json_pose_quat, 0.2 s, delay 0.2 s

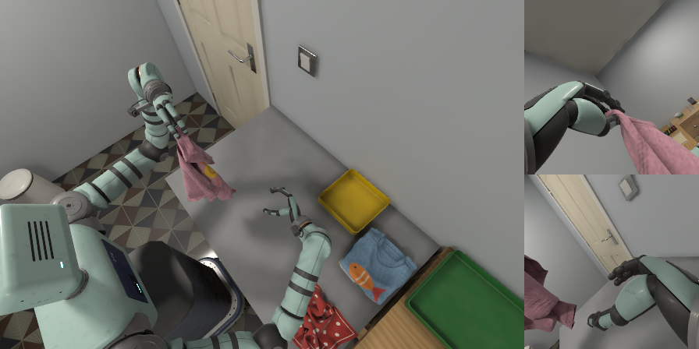R 559 -85 232, -52 83 -19, 85 53 0, 59, tips 12 3 105, 18 75 105, 3 75 105. L 452 70 543, -4 -83 -55, -1 55 -83, 0, tips 15 -41 101, 24 -47 104, 4 -46 103. Base. Camera 407 -357 983, 23 42 -88, 77 -63 -11
{"right": {"position": [0.559, -0.085, 0.232], "rotation": [0.559, -0.374, -0.673, -0.307], "gripper": 0.059, "thumb": [0.012, 0.003, 0.105], "index": [0.018, 0.075, 0.105], "middle": [0.003, 0.075, 0.105]}, "left": {"position": [0.452, 0.070, 0.543], "rotation": [0.022, -0.005, -0.881, 0.472], "gripper": 0.000, "thumb": [0.015, -0.041, 0.101], "index": [0.024, -0.047, 0.104], "middle": [0.004, -0.046, 0.103]}, "base": [0.000, 0.000, 0.000]}

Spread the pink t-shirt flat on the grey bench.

{"right": {"position": [0.562, -0.075, 0.231], "rotation": [0.569, -0.352, -0.682, -0.295], "gripper": 0.060}, "left": {"position": [0.442, 0.070, 0.543], "rotation": [0.052, -0.075, -0.869, 0.486], "thumb": [0.016, -0.057, 0.092], "index": [0.017, -0.033, 0.097], "middle": [0.004, -0.041, 0.101]}}
